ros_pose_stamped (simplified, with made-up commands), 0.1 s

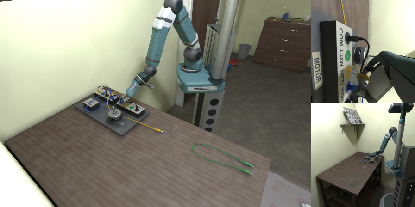R 505 257 82, 70 -14 -70, 29 95 9, 2, tips 17 34 106, 19 57 108, 7 45 62. Base. Camera 327 1087 667, -2 -80 -60, -100 3 -2
pose: {position: {x: 0.5049, y: 0.2572, z: 0.0824}, orientation: {x: 0.151, y: 0.909, z: -0.014, w: 0.388}}
gripper: {position: 0.0018}
thumb: {thumb_x: 0.0174, thumb_y: 0.0340, thumb_z: 0.1064}
index: {index_x: 0.0186, index_y: 0.0567, index_z: 0.1081}
middle: {middle_x: 0.0067, middle_y: 0.0448, middle_z: 0.0622}
base: {forward: 0.0000, left: 0.0000, turn_left: 0.000}

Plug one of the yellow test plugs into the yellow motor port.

pose: {position: {x: 0.5036, y: 0.2571, z: 0.0763}, orientation: {x: 0.159, y: 0.908, z: -0.007, w: 0.387}}
gripper: {position: 0.0000}
thumb: {thumb_x: 0.0177, thumb_y: 0.0392, thumb_z: 0.1041}
index: {index_x: 0.0188, index_y: 0.0512, index_z: 0.1056}
middle: {middle_x: 0.0067, middle_y: 0.0448, middle_z: 0.0621}
base: {forward: 0.0001, left: 0.0000, turn_left: 0.000}
